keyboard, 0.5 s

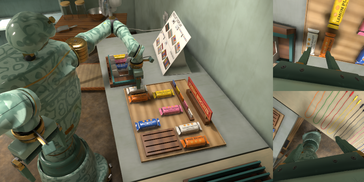R -270 524 314, 0 100 0, -46 0 -89, 110. L -20 741 902, 0 100 0, 20 0 -98, 49. Base. Camera 838, -2 66 75, 100 3 0

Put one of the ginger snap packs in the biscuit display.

L> d7 f19 s31
